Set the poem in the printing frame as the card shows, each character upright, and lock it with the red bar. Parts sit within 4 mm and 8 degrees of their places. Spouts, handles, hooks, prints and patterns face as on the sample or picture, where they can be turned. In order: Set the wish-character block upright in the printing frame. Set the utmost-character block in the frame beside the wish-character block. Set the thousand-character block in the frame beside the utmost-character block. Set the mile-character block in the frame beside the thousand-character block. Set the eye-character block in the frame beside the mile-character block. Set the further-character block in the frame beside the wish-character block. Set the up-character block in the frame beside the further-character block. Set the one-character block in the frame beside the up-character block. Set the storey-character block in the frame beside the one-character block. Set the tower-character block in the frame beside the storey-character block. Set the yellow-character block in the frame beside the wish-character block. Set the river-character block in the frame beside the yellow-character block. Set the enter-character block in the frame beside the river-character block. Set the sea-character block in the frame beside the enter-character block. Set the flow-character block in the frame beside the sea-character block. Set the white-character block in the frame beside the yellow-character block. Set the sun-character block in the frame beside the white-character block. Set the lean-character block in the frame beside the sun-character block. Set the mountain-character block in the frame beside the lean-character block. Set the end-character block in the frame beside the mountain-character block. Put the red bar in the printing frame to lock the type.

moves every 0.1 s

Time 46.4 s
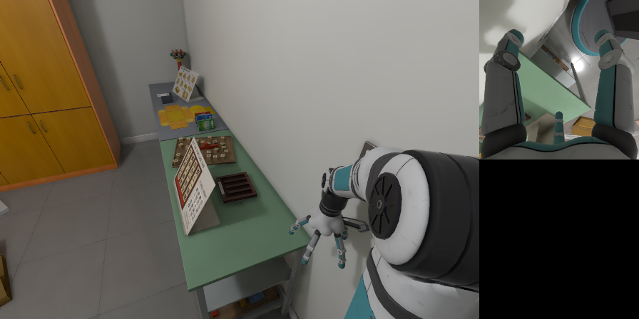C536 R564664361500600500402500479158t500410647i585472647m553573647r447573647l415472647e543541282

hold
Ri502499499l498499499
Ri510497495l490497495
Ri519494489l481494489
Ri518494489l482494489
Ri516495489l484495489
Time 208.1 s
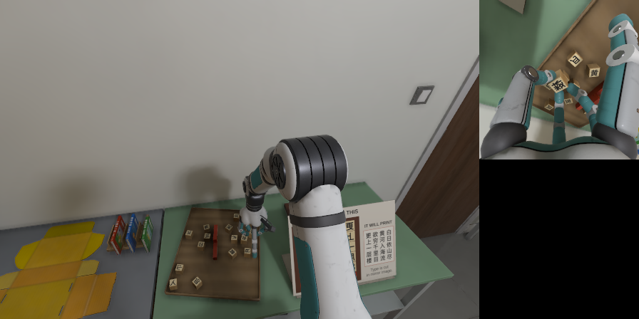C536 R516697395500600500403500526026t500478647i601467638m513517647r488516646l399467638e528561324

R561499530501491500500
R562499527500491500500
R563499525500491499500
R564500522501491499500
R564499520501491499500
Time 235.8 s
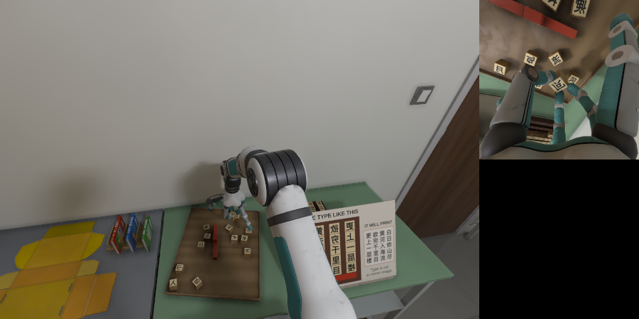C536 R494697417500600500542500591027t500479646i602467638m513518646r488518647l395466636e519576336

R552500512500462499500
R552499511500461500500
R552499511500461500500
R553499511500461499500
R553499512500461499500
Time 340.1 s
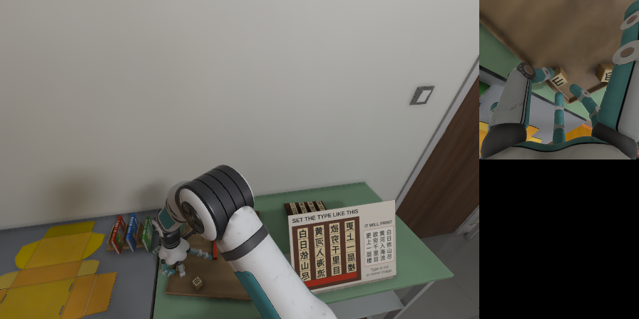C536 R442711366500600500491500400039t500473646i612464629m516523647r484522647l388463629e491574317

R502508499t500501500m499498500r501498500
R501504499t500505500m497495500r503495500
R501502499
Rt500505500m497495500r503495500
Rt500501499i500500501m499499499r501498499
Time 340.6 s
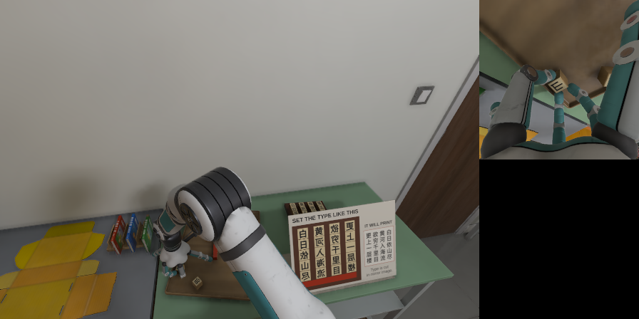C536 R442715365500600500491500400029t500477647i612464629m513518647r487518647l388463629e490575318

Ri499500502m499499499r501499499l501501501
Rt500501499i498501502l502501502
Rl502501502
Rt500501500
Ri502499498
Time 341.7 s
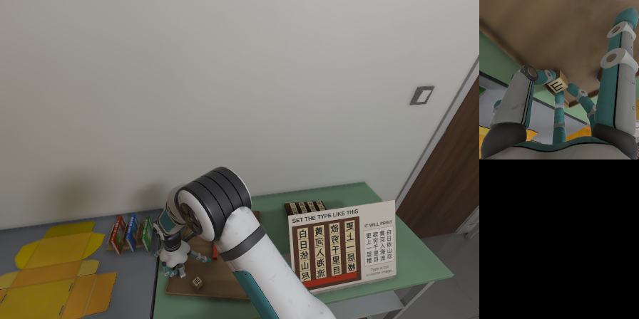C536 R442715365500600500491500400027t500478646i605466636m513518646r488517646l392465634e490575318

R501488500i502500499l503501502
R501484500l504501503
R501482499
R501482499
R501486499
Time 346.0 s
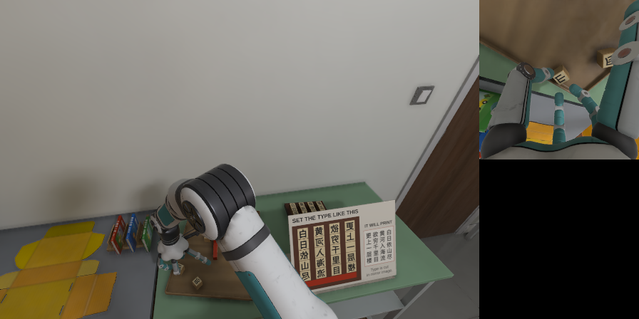C536 R441709367500600500463500407039t500473646i613463629m516522646r484522646l388463630e492573316

R502502498
R502505496
R502509496500501501500
R502510497
R502510498
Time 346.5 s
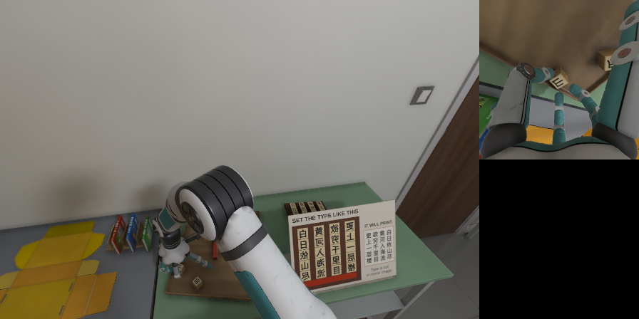C536 R442713366500600500462500407039t500473646i613463629m516522646r484522646l387463629e491574317

R502508499t500501500m499499500r501499500
R501505499t500504500m497496500r503496500
hold
R501500499t500504500m497496500r503496500
Rt500501500m500499500r500499500
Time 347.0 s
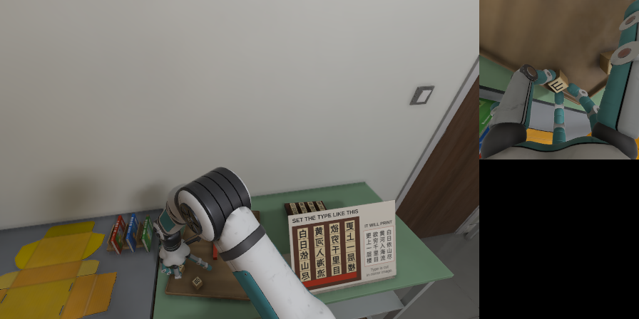C536 R442715366500600500462500407029t500477646i613463629m513518647r487519647l387463629e490575318

Ri499501501m500499500r500499500l501500500
Rt500501500i498501502m499499500r501499500l501500501
hold
Ri498501502l499500499
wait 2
Rt500503499i498500502m499497499r501497499l502501502
R501498500i496501503l504502504
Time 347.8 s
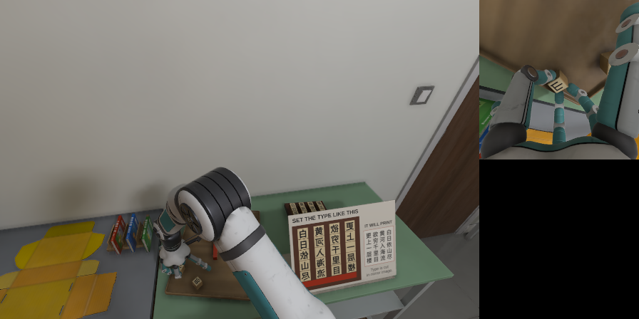C536 R442715366500600500462500407028t500477647i610465632m513518647r487518647l389464631e490575318

R501496500t500504499i496501503r502497499l505502504
R501493499m498497499l503501502
R501488499i496501503l501500501
R501484499i496501503l504501503
R501482499
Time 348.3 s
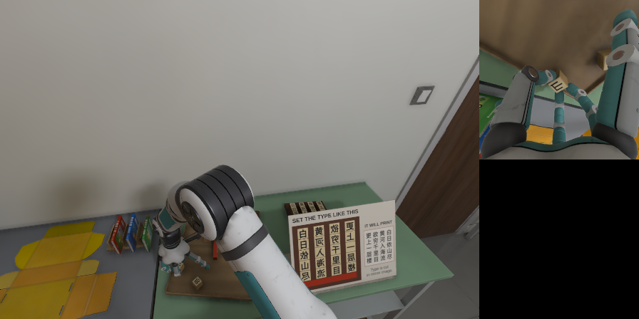C536 R442711366500600500462500407027t500478647i604466637m512517647r488517647l394466635e491573317

R501482499m499497498l502500501
R501486500t500504498l501500501
R501491500r501498499l501500501
hold
R501498499r500497499l498500499
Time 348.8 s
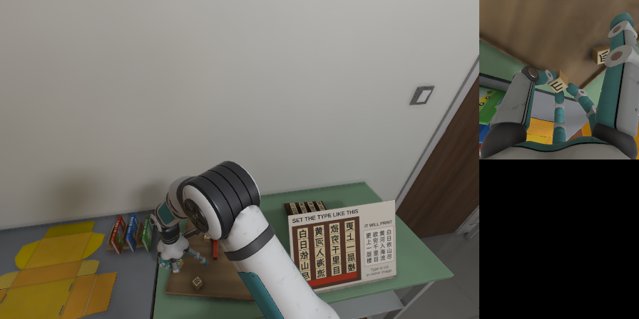C536 R442705366500600500462500407026t500478647i602467638m512517646r488517647l397466638e493570315

hold
hold
R502497500500501500500l498499498
R504495501500503500500
R509490503500508500500
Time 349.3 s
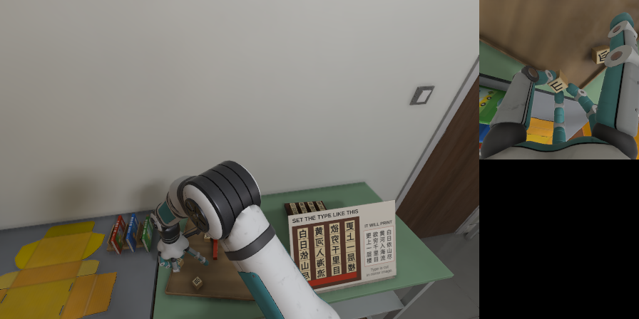C536 R442704366500600500461500408026t500478647i602467638m512517646r488517647l396466637e494569315

R515486505500513500500
R523483509500521500500
R530484512500528500500
R535488516500533500500m500497499
R539493517500536500500
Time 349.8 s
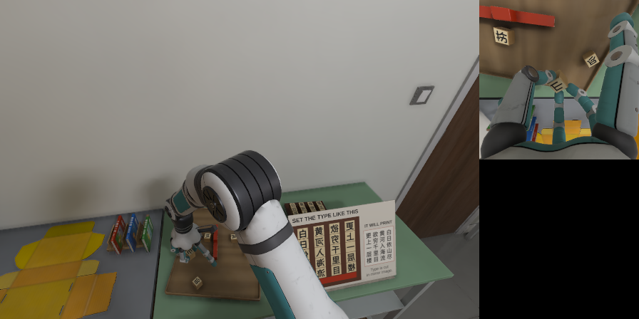C536 R455697372500600500426500432026t500478647i602467638m512517646r488517647l397466637e502564315

R540497517500537499500
R540498517500537499500
R540499517500538500500
R541499517500538500500
R541499517500538500500
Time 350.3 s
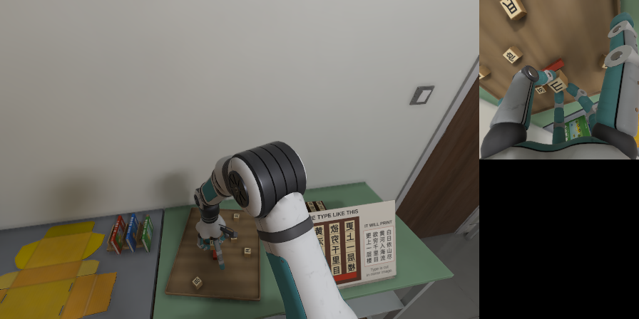C536 R476697381500600500400500496026t500478647i602467638m512517646r488517647l397466637e511562319

R540499517500538500500
R540499517500538500500
R540499517500537499500
R540499517500537499500
R540499517500538500500
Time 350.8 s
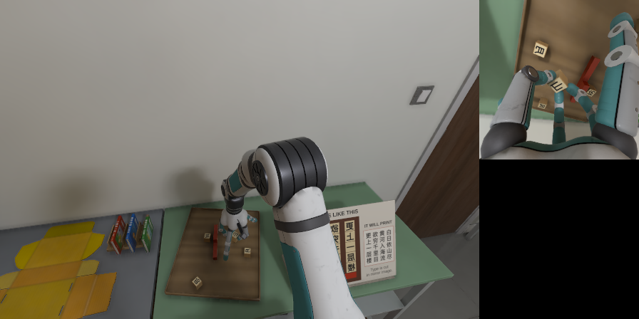C536 R497697391500600500421500561026t500478647i602467638m512517646r488517647l397466637e521562323

R540499517500538500500
R540499517500538500500
R540499517501538499500
R540499518501538499500
R540499518500538500500
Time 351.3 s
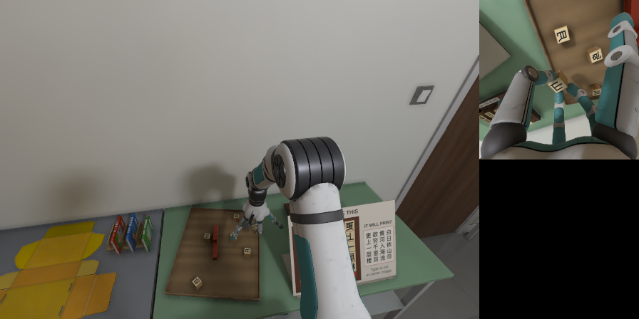C536 R517697400500600500480500598026t500478647i602467638m512517646r488517647l397466637e530564327

R540499517500538500500
R540499517500538500500
R540499517501537500500
R540499517500537500500
R540499517500538500500
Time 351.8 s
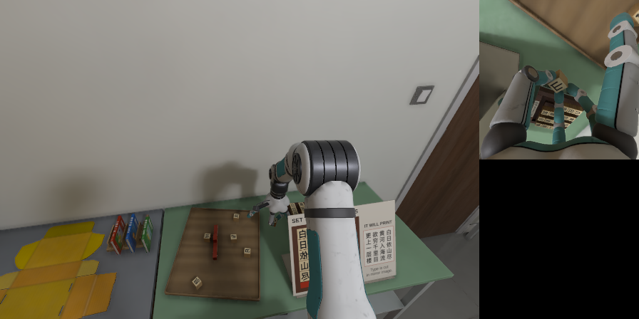C536 R538697410500600500548500588026t500478647i602467638m512517646r488517647l397466637e539568332

R540500517500538500500
R539499517500538500500
R538500516500537499500
R537503515501535499500
R532507513501530500500
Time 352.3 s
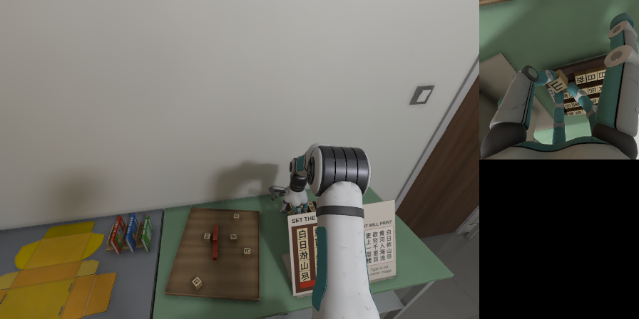C536 R559698419500600500593500537026t500478647i602467638m512517646r488517647l397466637e548575337

R526510511500524500500
R517512507500517500500
R510514504501510499500
R504514501501505499500m500498500
R501514500
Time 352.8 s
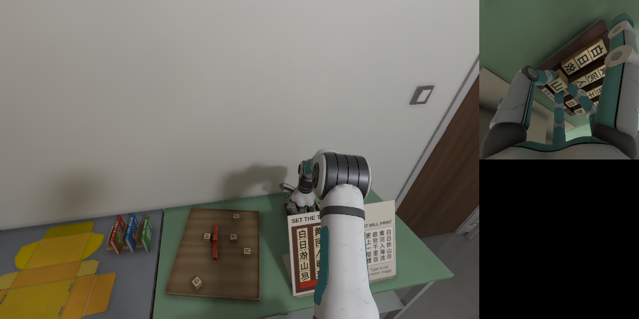C536 R567705423500600500600500509027t500478647i602467638m512517647r488517647l397466637e553582342

R500511499
R500508499
R500504499
R500501499
hold
R500499499
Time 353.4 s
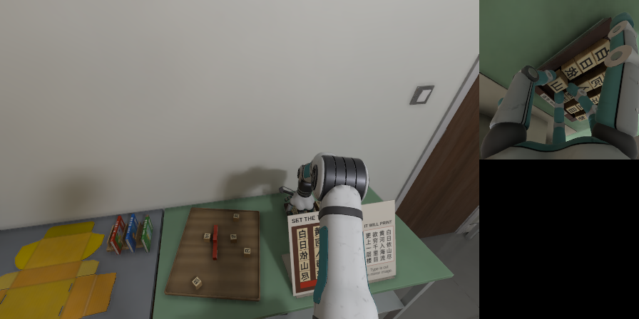C536 R567709423500600500600500509027t500478647i602467638m512517647r488517647l397466637e553584343

hold
hold
hold
hold
R499499499
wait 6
R500500499
R501501499
R501503499
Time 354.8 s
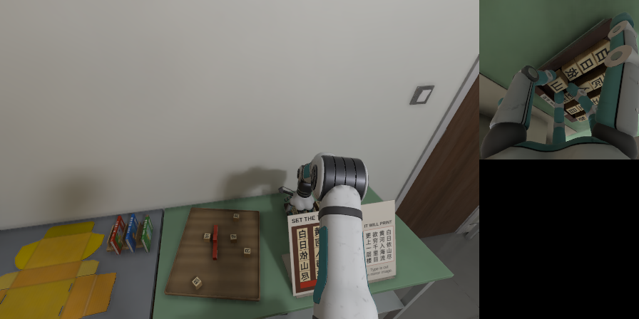C536 R567709423500600500600500509027t500478647i602467638m512517647r488517647l397466637e553585343

R500504499
R500504499
R500505500
R500504501
R500502502
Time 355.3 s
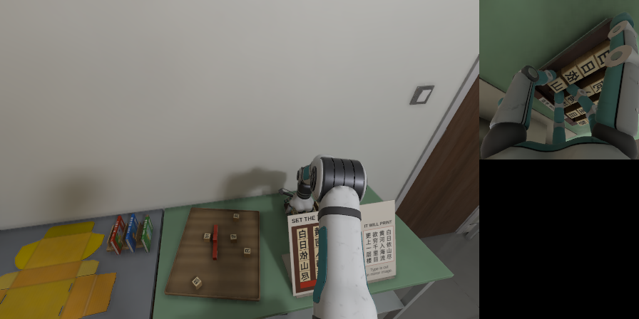C536 R567712424500600500600500509026t500478647i602467638m512517647r488517647l397466637e553586344

R500500501
R500500501r501499499
hold
hold
hold
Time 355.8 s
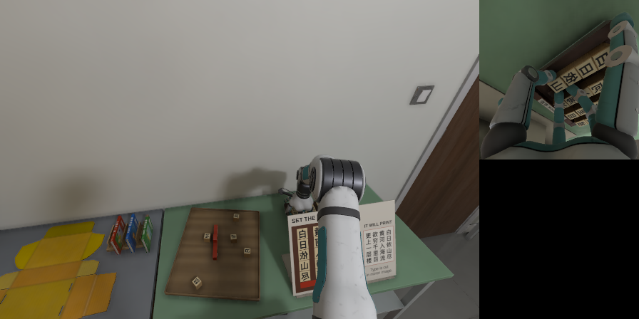C536 R567712424501600500600499509026t500478647i602467638m512517647r488517646l397466637e553587345

R500499499t500502499m500499500l498500499
R500498499t500499500m499500500r500500501l499500500
Rm500501500r499500500
Rm501501500r499501500
Rt500499500
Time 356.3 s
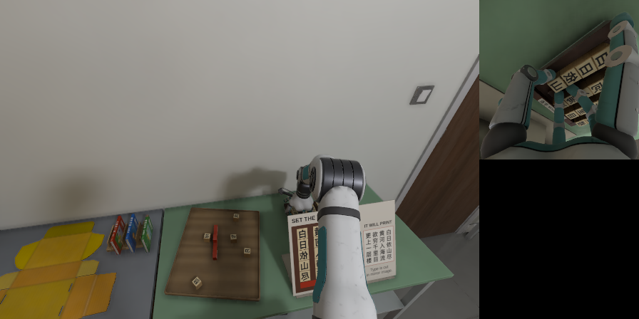C536 R567712424500600500600500509028t500476647i602467638m512517647r487518647l397467638e553587344

R500497499m502502500r499502500
R500493499t500498500m502502500r498503500
R499487498500499501500t500499500i501500500r499501500
R496482496500497501500t500496500i505498496m503504500r498503500l494498495
R490478492500494500500t500497500i507498494r498503500l495498496
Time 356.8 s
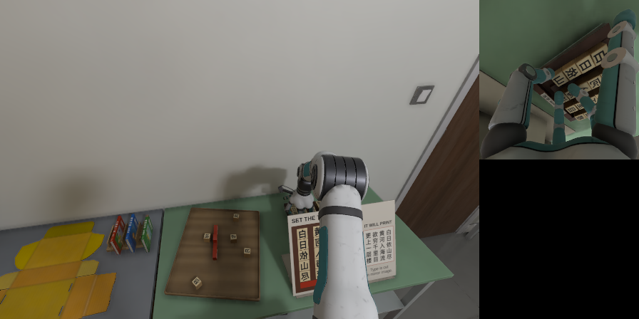C536 R566706423500600500599500512036t500473647i605466636m515521647r485520647l396466637e553584343

R480477486500487500500i504499496
R470479479500481500500l496499496
R460485472500475500500l496499496
R452490467500470500500
R447494464500467500500
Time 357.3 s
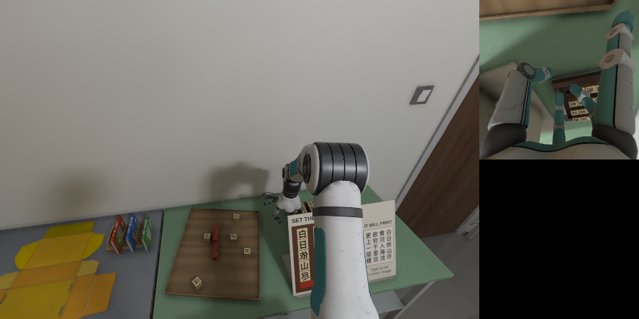C536 R546698410500600501585500553040t500472647i605466636m516523647r484522647l394466635e544570334

R445497463500466500500
R445499462499466500500
R446499462499466500500
R446499463500466500500
R446499463500466501500
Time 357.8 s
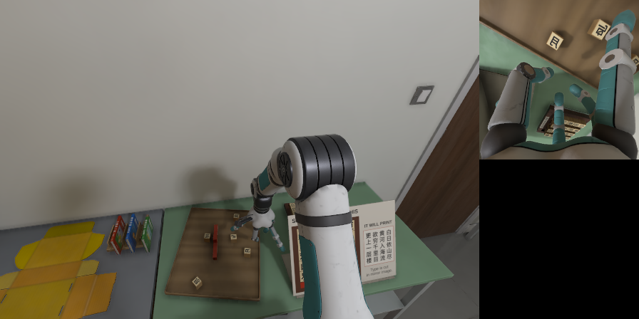C536 R517698390501600501537499593040t500472647i605466636m516523647r484522647l394466635e531560323

R446499463499466501500
R446499463499466500500
R446500463500466500500
R446500463500467501500
R447500462499467501500
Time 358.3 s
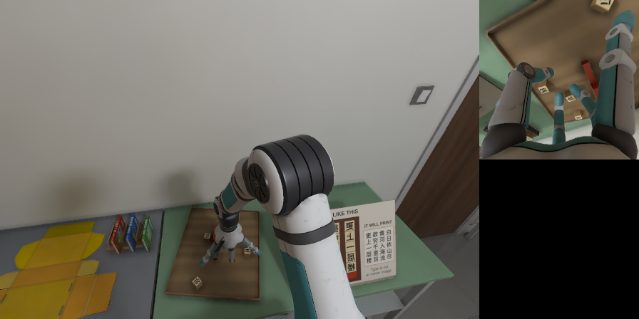C536 R488698371501600500475500597040t500472647i605466636m516523647r484523647l394466635e518556314

R448501463499467501500
R451505466500469501500
R456510470500472501500
R466514477500478501500
R476516484500485501500
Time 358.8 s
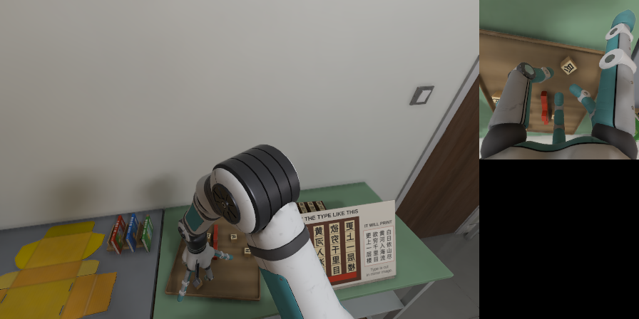C536 R465703356500600501431500573040t500472647i605466636m516523647r484523647l394466635e506558309

R487515490500491501500
R495513494499496500500
R499508498
hold
R501500500
hold
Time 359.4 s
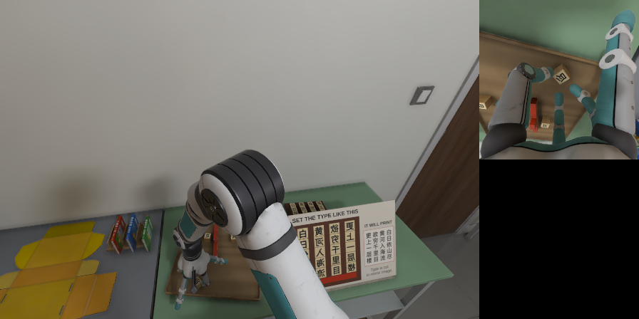C536 R462708353500600500427500568040t500472647i605466636m516523647r484523647l394466635e501561311

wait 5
R502499500
hold
hold
hold
R499502498
R497505498
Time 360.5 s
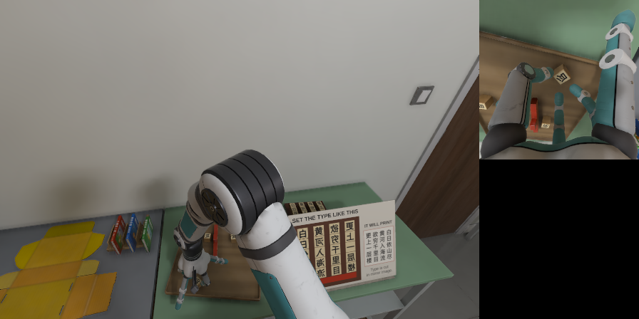C536 R462709354500600500427500569040t500472647i605466636m516523647r484523647l394466635e501562311

R497508499
R498510499
R500510499
R501508499t500503500i508497493m499498500r501499500l494498494
R501504499t500506500m497495500r503496500
